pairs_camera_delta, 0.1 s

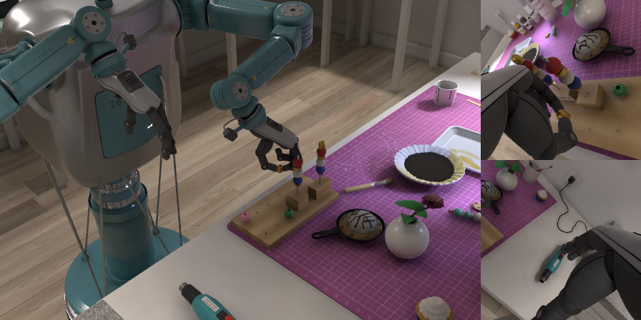R -172 -39 1030, 4 82 57, 75 36 -56, 96, tips 15 -12 123, 21 106 124, 4 106 125. L 91 25 1255, 4 82 57, -100 2 4, 2, tips 18 -33 106, 18 -57 108, 7 -44 69. Camera 828, -4 -82 -57

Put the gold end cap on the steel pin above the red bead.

R: position x=+0 y=+0 z=+0 | L: position x=+1 y=-40 z=-31 rotation rx=+0.2 ry=-0.1 rz=+0.0 grip=-2 thumb thumb_x=-1 thumb_y=-1 thumb_z=-1 index index_x=+1 index_y=+3 index_z=-2 middle middle_x=+0 middle_y=+0 middle_z=-2
